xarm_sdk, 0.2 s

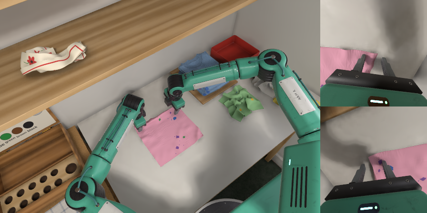R 676 -66 19, 15 0 -99, -99 1 -15, 52. L 691 132 19, 15 1 -99, 99 -1 15, 49. Base. Camera 134 279 938, 52 -26 -81, -53 -84 -7
right.set_servo_cartesian([675.7, -66.3, 19.4, -171.5, 0.3, -90.7])
right.set_gripper_position(399)
left.set_servo_cartesian([690.8, 132.5, 19.1, 171.7, -0.4, 89.7])
left.set_gripper_position(375)
base.move(0.0, 0.0, 0.0)

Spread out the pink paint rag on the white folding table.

right.set_servo_cartesian([679.7, -66.3, 22.0, -172.2, 0.6, -90.7])
right.set_gripper_position(445)
left.set_servo_cartesian([693.7, 132.5, 20.9, 172.2, -0.2, 89.8])
left.set_gripper_position(418)
base.move(0.1, 0.1, 0.0)
